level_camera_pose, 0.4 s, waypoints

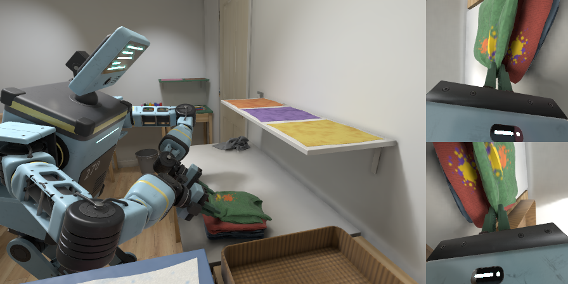R 1 492 696, 77 60 24, 60 -80 8, 7. L -21 494 823, 80 60 -4, -60 79 -9, 6. Base. Camera 598, 0 33 95, 100 1 0
R500623424577560524560420508007 L495623456580560496440579491006 B500500500

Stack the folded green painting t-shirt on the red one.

R498625424576561524561421508006 L493626455579561496439579491005
